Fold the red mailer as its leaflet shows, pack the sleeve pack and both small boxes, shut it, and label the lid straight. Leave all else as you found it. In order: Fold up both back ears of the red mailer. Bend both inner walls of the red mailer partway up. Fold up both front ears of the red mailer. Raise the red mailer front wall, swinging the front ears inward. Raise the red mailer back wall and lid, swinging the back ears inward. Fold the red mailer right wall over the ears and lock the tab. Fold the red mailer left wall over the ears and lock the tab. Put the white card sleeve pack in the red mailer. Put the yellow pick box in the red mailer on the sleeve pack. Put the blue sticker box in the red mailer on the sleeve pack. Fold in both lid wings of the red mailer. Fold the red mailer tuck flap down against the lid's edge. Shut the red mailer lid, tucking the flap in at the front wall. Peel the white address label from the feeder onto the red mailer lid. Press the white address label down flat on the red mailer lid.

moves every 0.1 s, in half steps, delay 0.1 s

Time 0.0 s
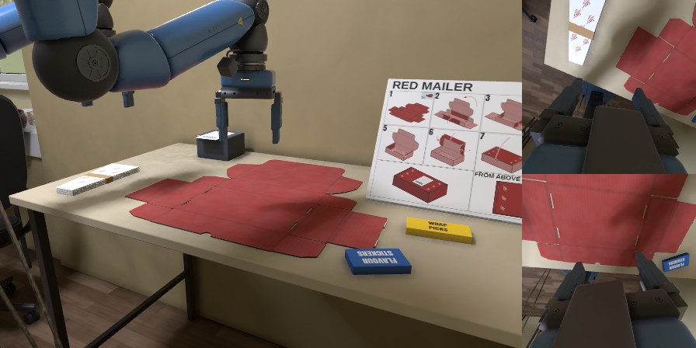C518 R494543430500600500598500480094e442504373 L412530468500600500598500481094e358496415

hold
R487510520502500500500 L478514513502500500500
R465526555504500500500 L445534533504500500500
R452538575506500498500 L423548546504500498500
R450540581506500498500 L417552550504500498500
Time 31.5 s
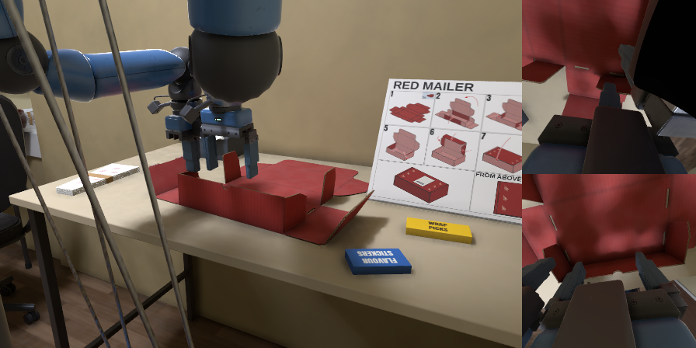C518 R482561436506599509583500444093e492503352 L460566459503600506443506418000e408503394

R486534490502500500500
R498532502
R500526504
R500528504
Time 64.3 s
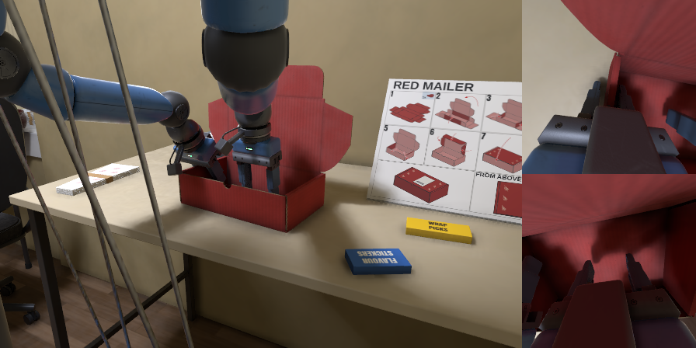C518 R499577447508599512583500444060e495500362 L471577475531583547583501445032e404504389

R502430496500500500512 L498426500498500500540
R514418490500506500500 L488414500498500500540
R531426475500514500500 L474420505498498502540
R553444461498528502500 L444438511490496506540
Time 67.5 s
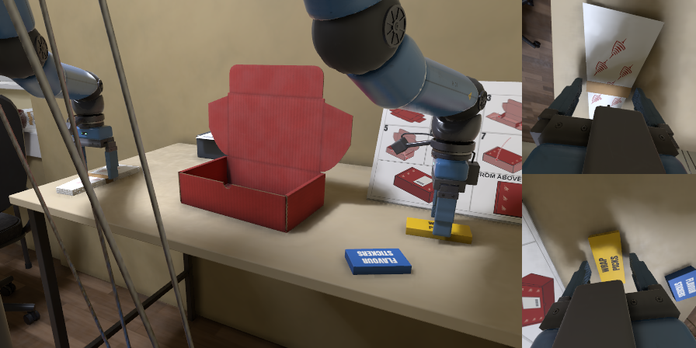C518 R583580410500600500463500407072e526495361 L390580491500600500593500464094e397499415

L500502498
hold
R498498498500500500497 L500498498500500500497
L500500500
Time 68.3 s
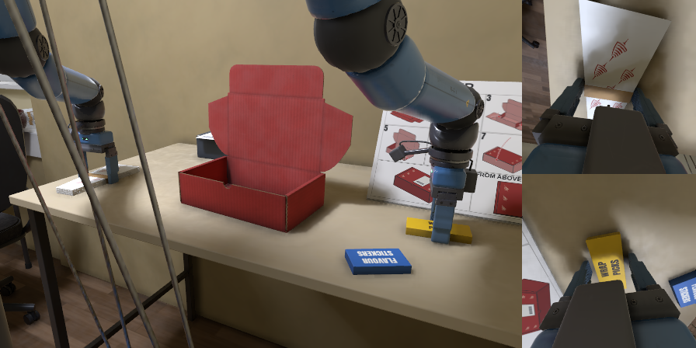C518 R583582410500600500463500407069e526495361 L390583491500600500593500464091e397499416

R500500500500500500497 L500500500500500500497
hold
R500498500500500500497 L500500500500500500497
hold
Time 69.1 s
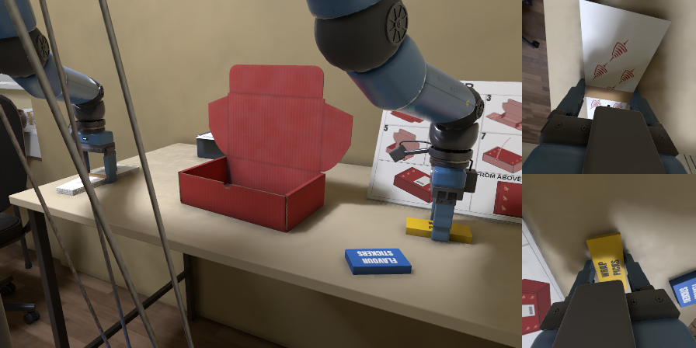C518 R583582410500600500463500407057e526495362 L390583491500600500593500464080e397499416

R500498500500500500497
hold
R500500498500500500497 L500500498500500500497
hold
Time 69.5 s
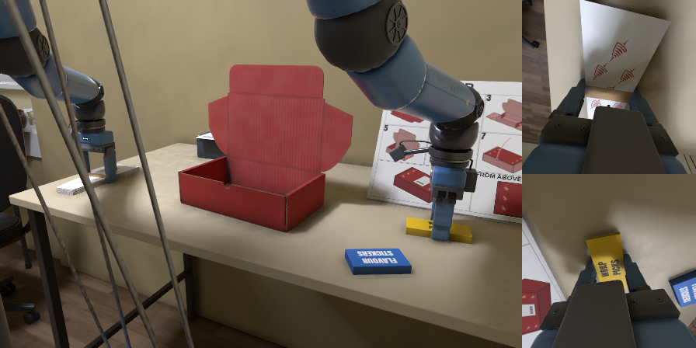C518 R583582410500600500463500407051e526495362 L390582492500600500593500464078e397499416

R500500498500500500497
hold
R500500500
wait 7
L498498500
R500498500
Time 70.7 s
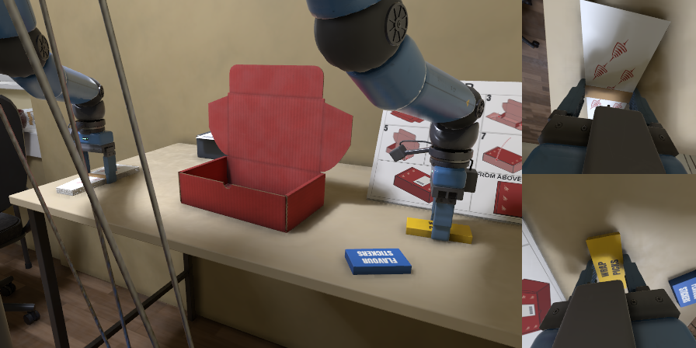C518 R583582410500600500463500407049e526495361 L390583491500600500593500464078e397499416

hold
hold
hold
R496462500 L502462500
R490426498 L510428496500498500500
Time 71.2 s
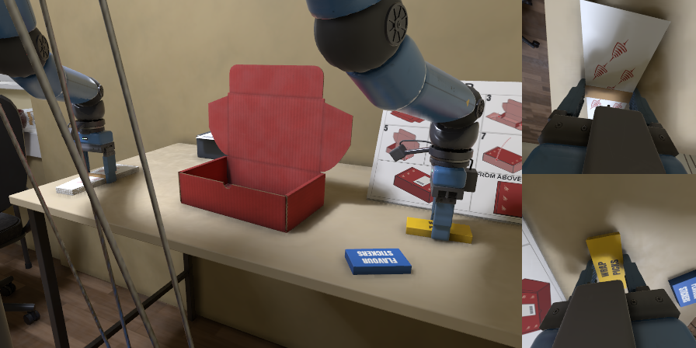C518 R583581410500600500463500407049e526495361 L390582491500600500593500464078e397499416

R466418493500506500500 L534424485500488500500
R436426488500514500500 L559434475500476500500
R418436486500518500500 L579448466500468500500
R408444486500520502500 L591458462500466498500
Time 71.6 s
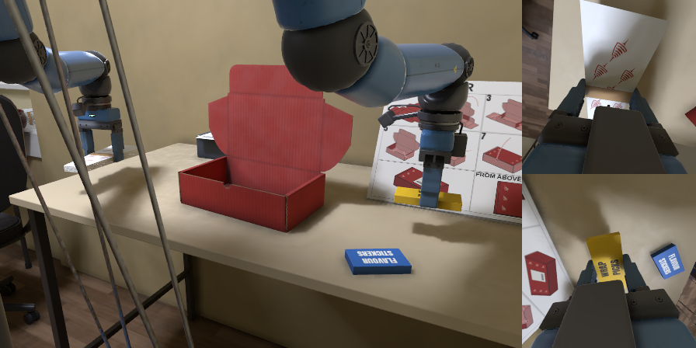C518 R575566409501600500458500409049e517499355 L397567489499600500596501472078e399501409

R404448486500520502500 L593464462498466498500
R410452486500518502500 L593464464498466500500
R444470489500512502500 L595466464500464500500
R480490496 L597470462500464498500
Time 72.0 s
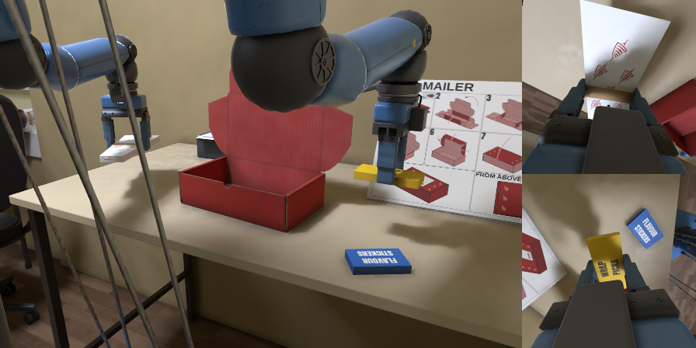C518 R554553406501600501445501416049e504503345 L420558480499600500600501501078e403503402

R498500500 L599476460500464498500
L599480462500462500500
L599486462498462500500
L599492462500464498500
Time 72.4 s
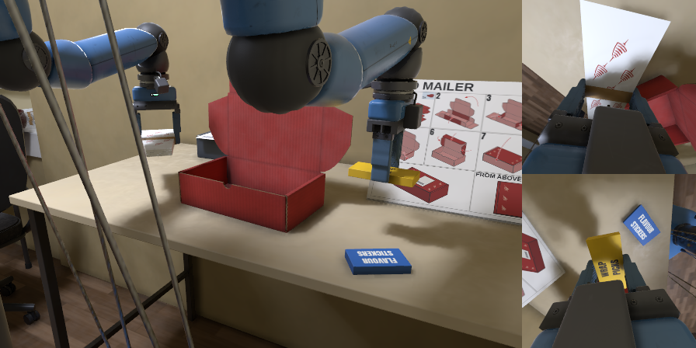C518 R553553406500600500444500417049e503504344 L441553471499600500596501529078e406503399

L599500460500464498500
L599504458500462498500
L599510460500462498500
L601514461500464498500
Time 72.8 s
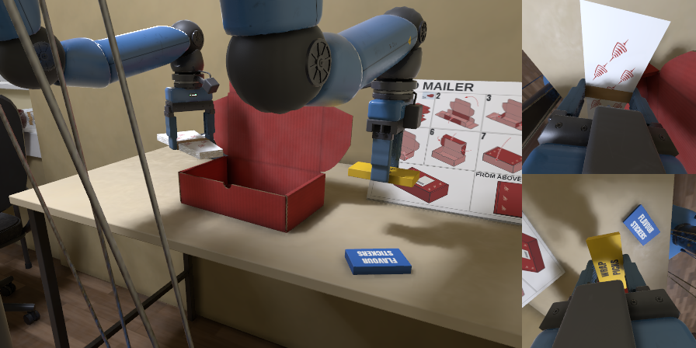C518 R553553406500600500444500417049e503504344 L462553462500600500584500554078e412502400

L599518462498464500500
L599518462498464500500
L597518462500464498500
L591516464500466498500
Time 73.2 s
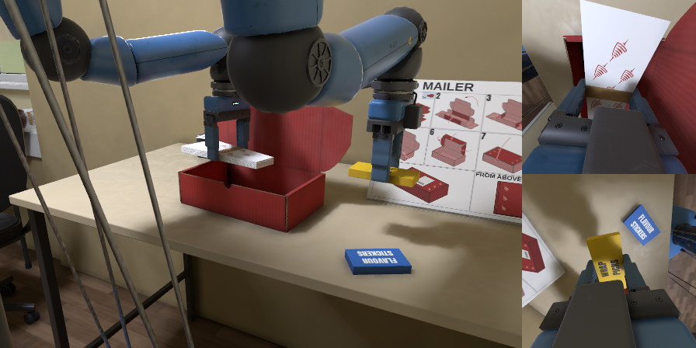C518 R553553406500600500444500417049e503504344 L481556455499600499568501573078e421500403

L555508477500478498500
L520502492
hold
hold
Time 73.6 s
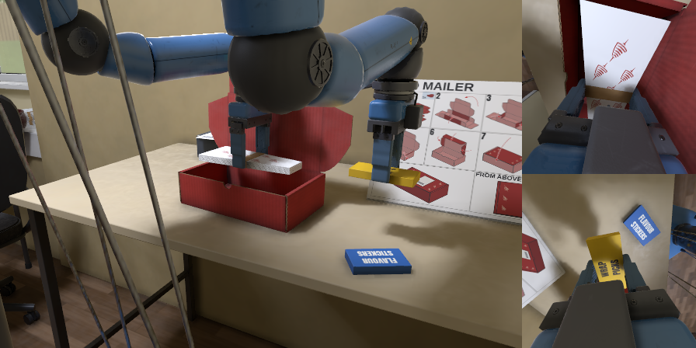C518 R553553406500600500444500417049e503504344 L494559450500600500555500583078e428497404

hold
hold
L500538500
L498576498
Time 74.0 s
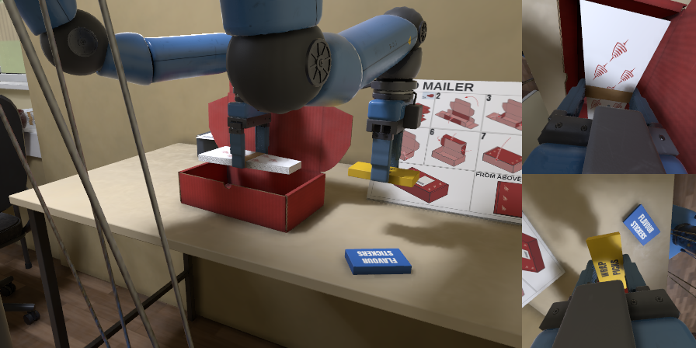C518 R553553406500600500444500417049e503504344 L494560450500600500556500583078e428497404

L498586498
L498576500
L498558500
L500542500502502500516
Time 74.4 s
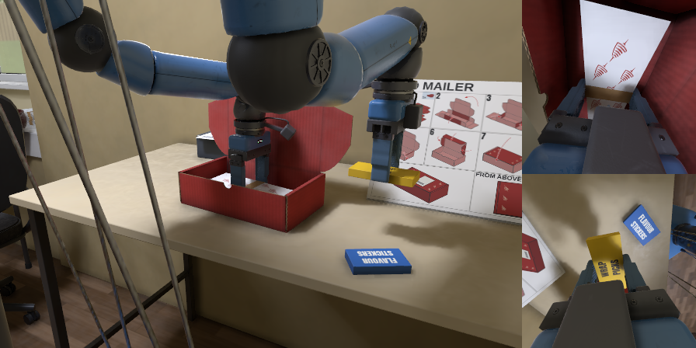C518 R553553406500600500444500417049e503504344 L493578450500600499556501583078e430496405

L500520500
L500506498500500500500
hold
hold
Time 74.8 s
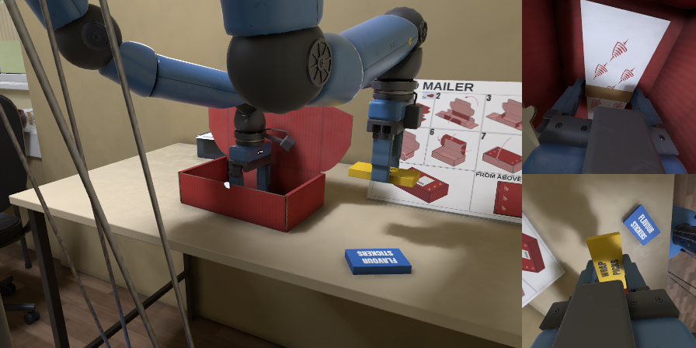C518 R553553406500600500444500417049e503504344 L494582450500600500556500583094e432495407

hold
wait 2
L500462500
L498424500
L492410502
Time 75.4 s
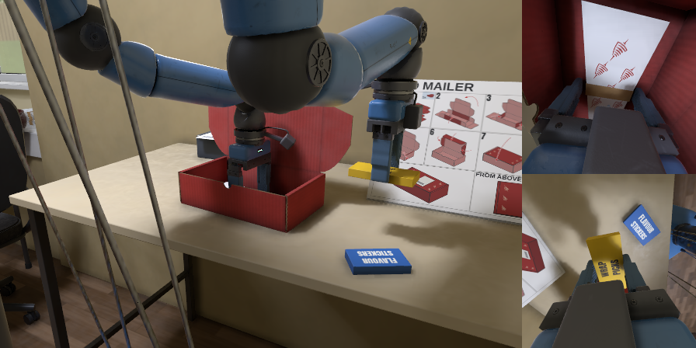C518 R553553406500600500444500417049e503504344 L494578450500600500556500583094e431496406

R494498504 L486416506500504500497
R463494527500498500500 L478438513500524500500
R431490552500494500500 L470462517500548500500
R418488564500494500500 L463480521500560500497
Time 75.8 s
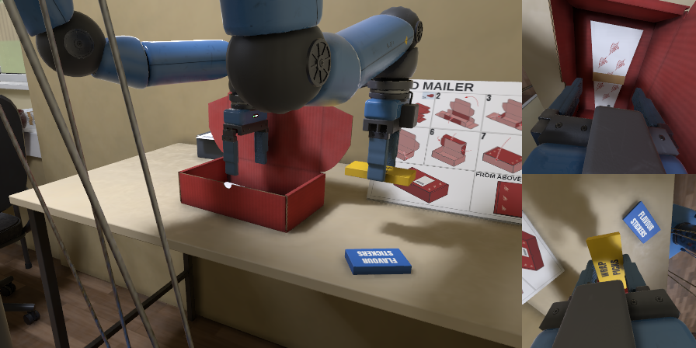C518 R550553408500600500445500417049e503504344 L491561451500600500562500578091e426498404

R416486566500494500500 L457488525500564502500
R414486566500494500500 L453494525500566502497
R414488564500494500500 L451496525500568500500
R416488564500494500500 L451496525500568500497
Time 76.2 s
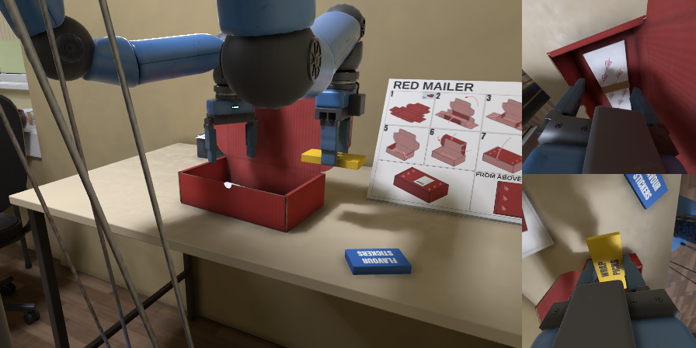C518 R532550423501600500449500414049e501503349 L482558456500600500591500541085e422500403

R418488564500494502500 L453496527500566500500
R416486564 L455496531500566500497
R421488560500496502500 L455496533500568502500
R451492537 L455496533500568502497
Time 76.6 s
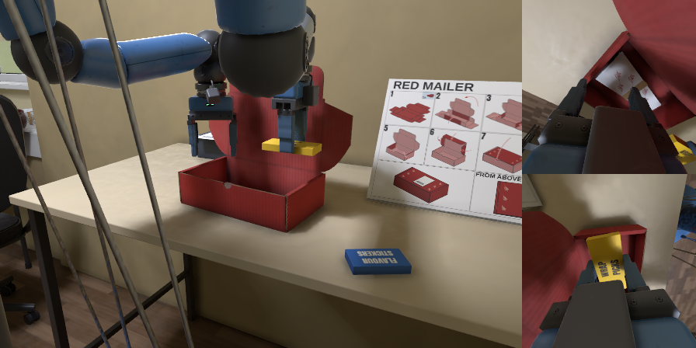C518 R515548435501600500452500412049e499501359 L473557461501600500600499498079e417501403

R484496512502498500500 L457496535500568500500
L459496537500568500497
L461496539500566500500
L461496543502566502497
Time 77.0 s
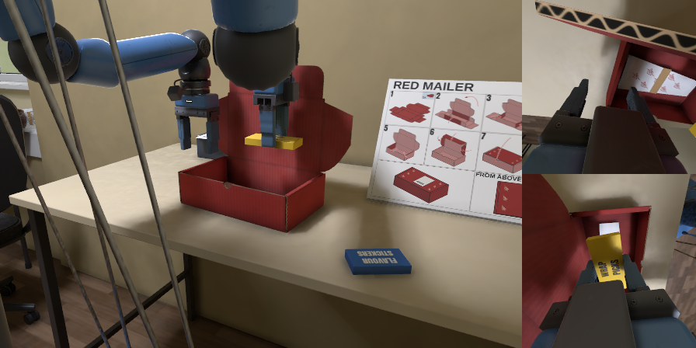C518 R507546442501600500454500411049e498500363 L462557470500600500582499443073e415500405

L463496547502568500500
L463496549500568500497
L463496551500566500500
L465496553500566500497
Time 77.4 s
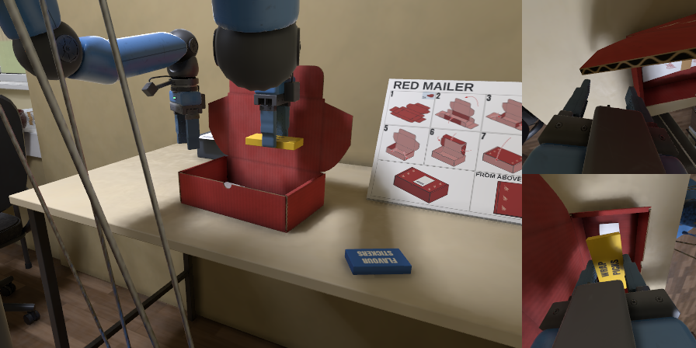C518 R507546441500600500454500411049e498500363 L453556480500600500544499410067e414499411

L465496553500568502500
L465494553502568502497
L465494553502568500500
L465496551500566500497
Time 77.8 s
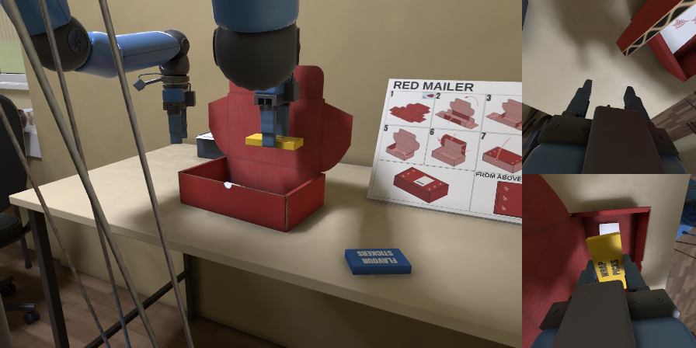C518 R507546441500600500454500411049e498500363 L446555492500600500494500400061e414496419

L469496549500562500500
L481496530502540500497
L494498510
L500500500500502500497
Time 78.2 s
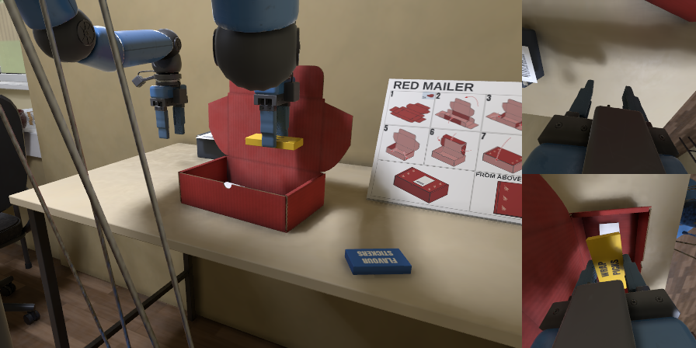C518 R507547442500600500454500411049e498500363 L439554502500600500454500411055e414493426

L500498498
L500498498500498500497
hold
L500500500500500500497
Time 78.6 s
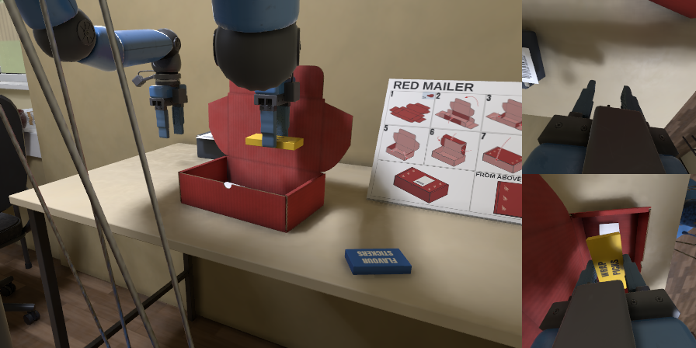C518 R507546441500600500454500411049e498500363 L439554502500600500454500411049e414493426

hold
L500500500500500500497 B499501499
B496506493
B490515482
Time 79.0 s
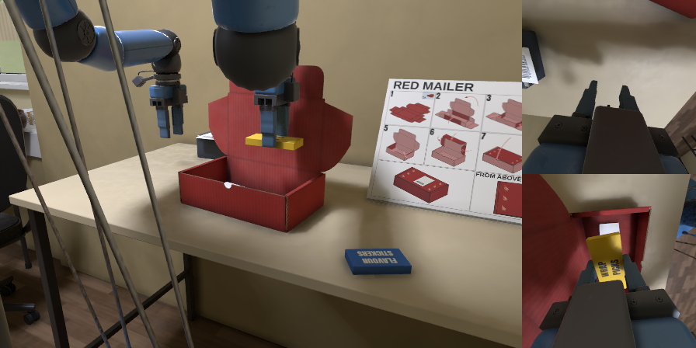C518 R507547441500600500454500411049e498500363 L439555502500600500454500411043e414493426

L496498498 B485524471
B483529467
B484527470
L496500500500500500497 B488519479
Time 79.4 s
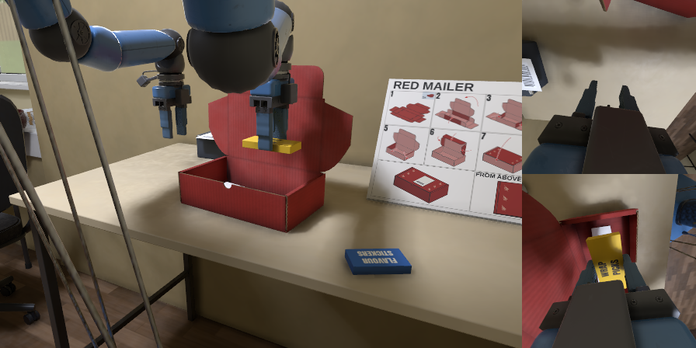C518 R504547435500600500447500415049e489500357 L441554500500600500447500415043e410493427

B495507490
hold
hold
R508502500
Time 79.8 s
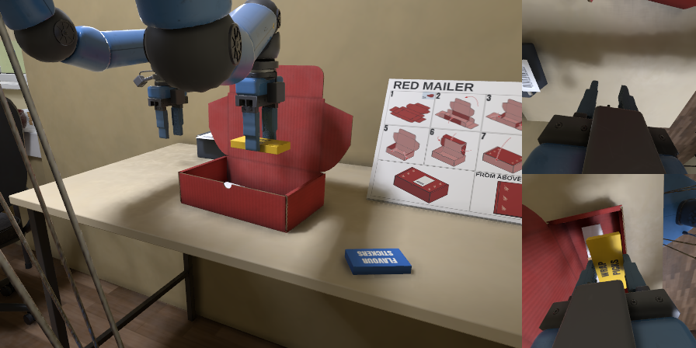C518 R500546432501600500444501417049e483500355 L440554500500600500444500417040e407493428

hold
hold
hold
hold
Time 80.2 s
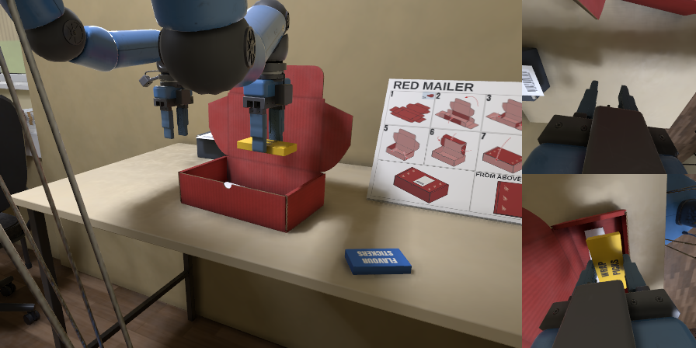C518 R502546432500600500444500417049e484500355 L442555500500600500444500417040e408493428

hold
hold
hold
hold
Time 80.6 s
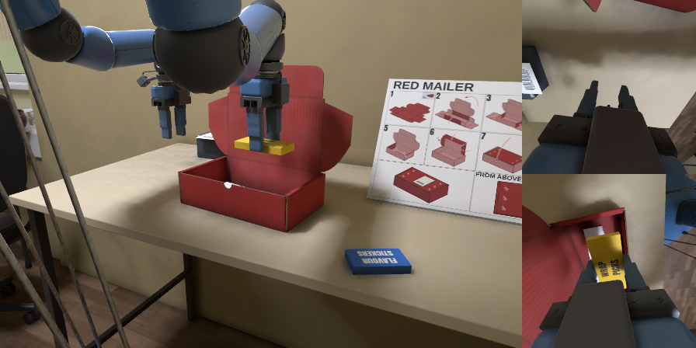C518 R502546432500600500444500417049e484500355 L442555500500600500444500417040e407493428

hold
R506522516
R519548532
R525556537
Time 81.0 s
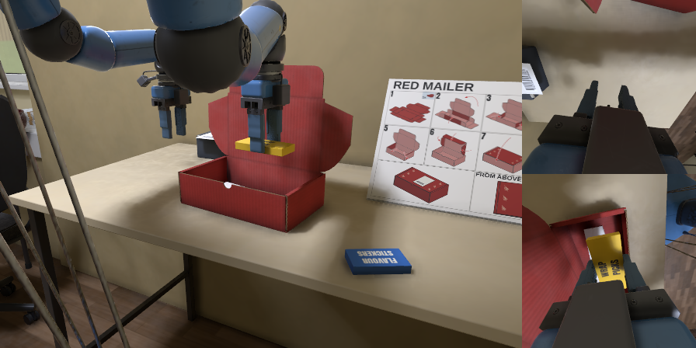C518 R502548433501600500444500417049e484499356 L441554500500600500444500417040e408493428

R523552535
R513530522
hold
R498498498
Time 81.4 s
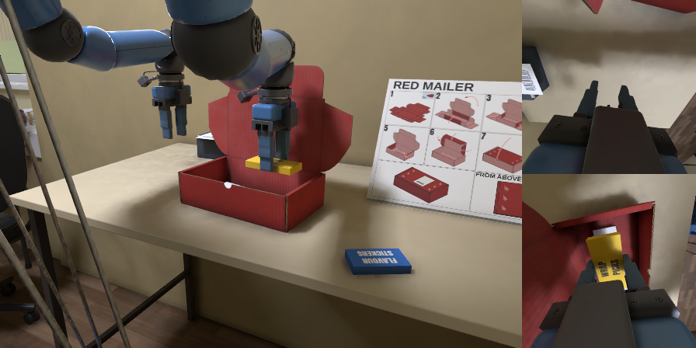C518 R507559440500600500444500417049e487497363 L442555500500600500444500417040e408493428

hold
hold
hold
R502534500
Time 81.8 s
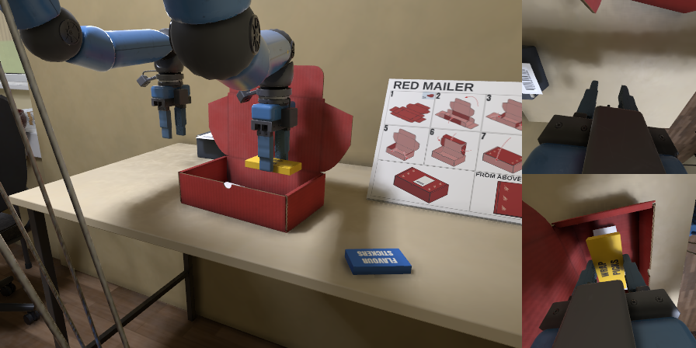C518 R506559440501600500444500417049e487497363 L441554500500600500444500417040e407493428

R500566498
R500570498
R500558500
R500546500
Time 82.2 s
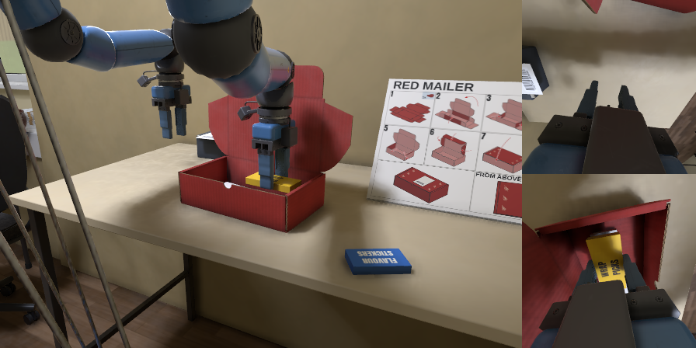C518 R507568440500600500444500417049e487496364 L442555500500600500444500417040e408493428

R500534498500500500516
R500518498
R500504500
hold
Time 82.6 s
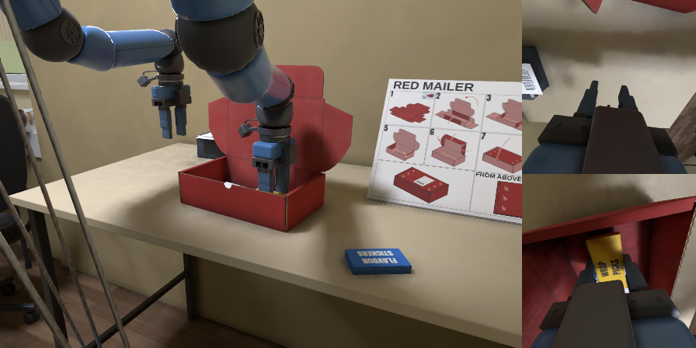C518 R507578440500600499444500417051e488495366 L442555500500600500444500417040e407493428

hold
hold
R500464500
R502426498500500500512
R508414488500498500500
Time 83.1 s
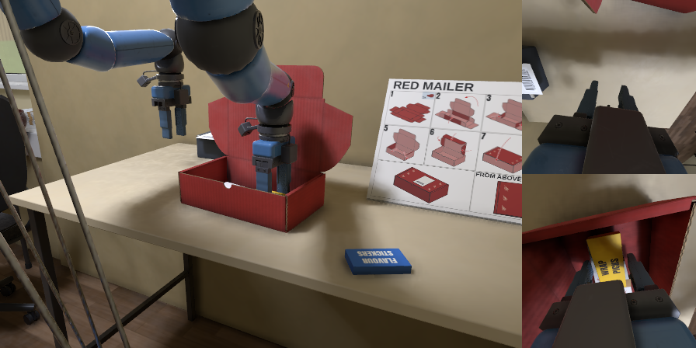C518 R507575440500600500444500417065e487496365 L442555500500600500444500417040e407493428

R515422472500494500500
R533436447498486496500
R550452427496476492500
R558466415496474490500
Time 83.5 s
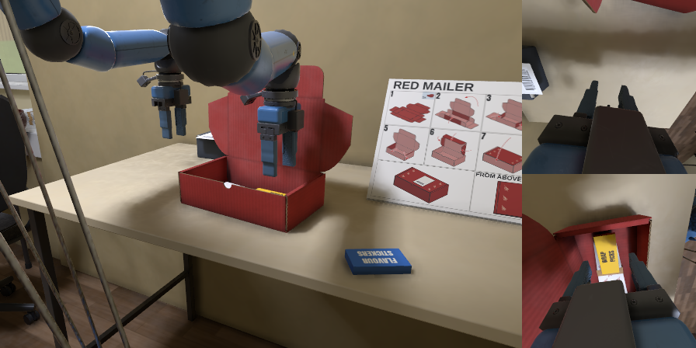C518 R510558434502600500448501414077e487499357 L441555500500600500444500417040e408493428

R560476410496474490500
R560490408496472490500
R560504410496472490500
R560518412496474490500
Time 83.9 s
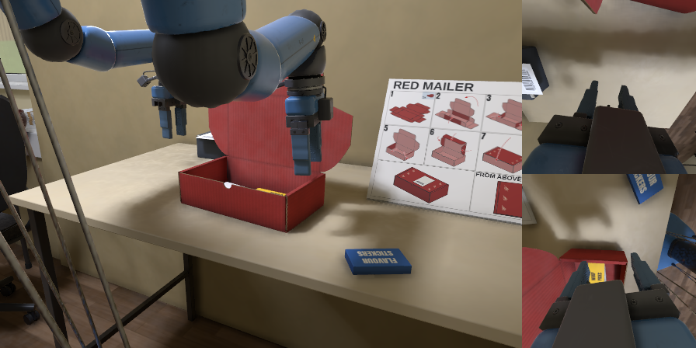C518 R523552415509600499467502406077e485503343 L442555500500600500444500417040e408493428

R558530415496476490500
R556542417496476490500
R554548421498476492500
R552550423498476492500
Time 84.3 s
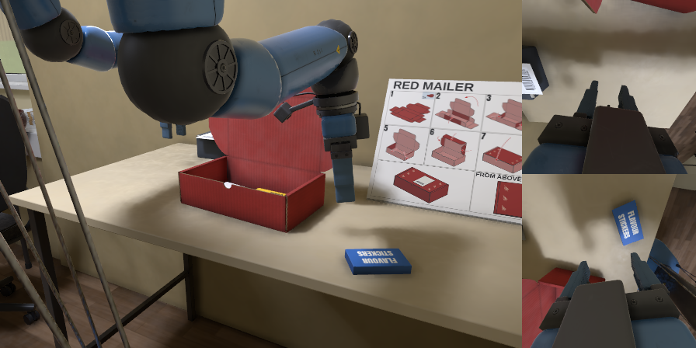C518 R536559397516599499486501401077e481504332 L442555500500600500444500417040e408493428

R548548427496478490500
R529528455498486494500
R510510484
hold
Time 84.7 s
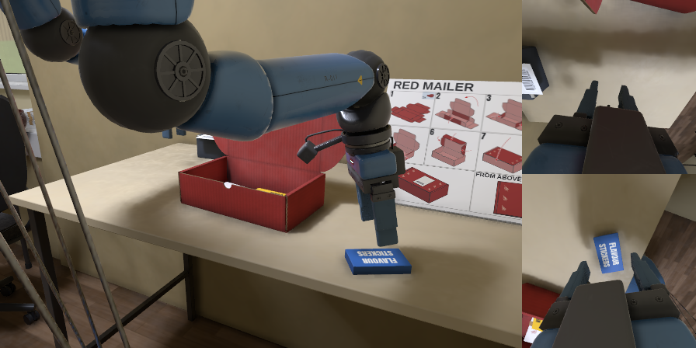C518 R545568382520598501501500400077e477504326 L442554500500600500444500417040e408493428

hold
R498532502
R498562504498500498500
R500564502
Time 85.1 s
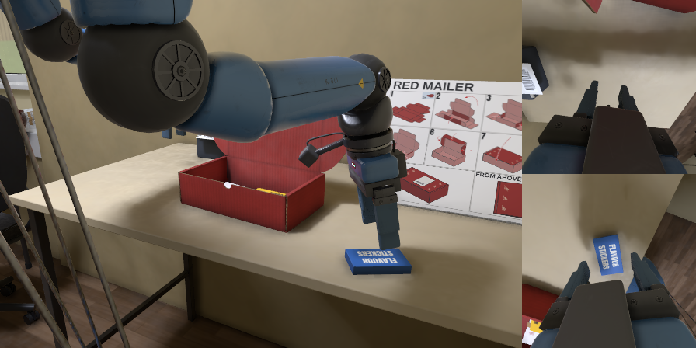C518 R545571382520598501502500400077e477504326 L441555500500600500444500417040e408493428

R500548502
R498528500
hold
hold
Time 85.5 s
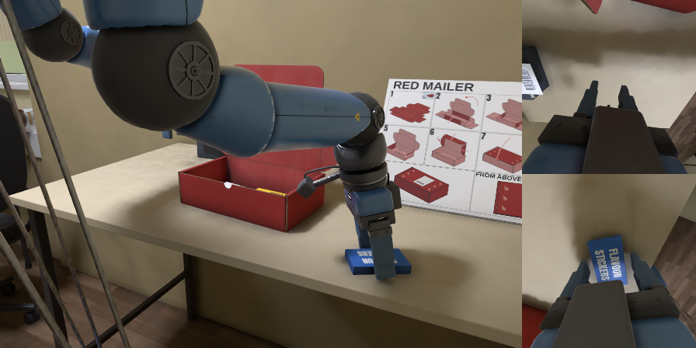C518 R545581383521598500502499400077e478504328 L442555500500600500444500417040e408493428

R500498498502500500497
hold
hold
hold
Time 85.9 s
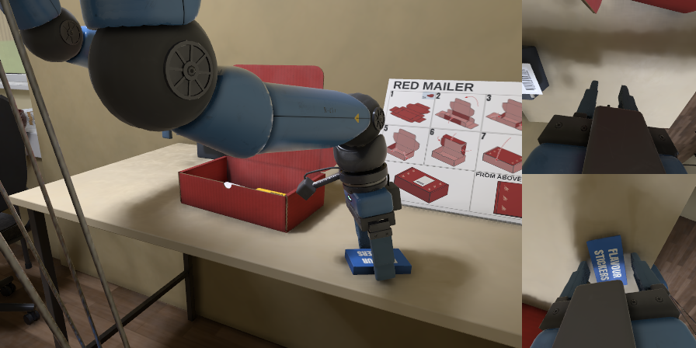C518 R545582383521598501502500400077e478504327 L442555500500600500444500417040e407493428

R500500500500500500497
hold
R500498500500500500497
hold
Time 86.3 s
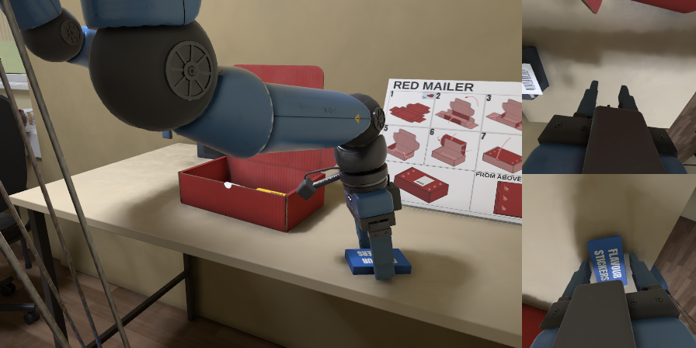C518 R545582383521598501502500400072e478504327 L442555500500600500444500417040e408493428

R500500500500500500497
hold
R500500500500500500497
hold
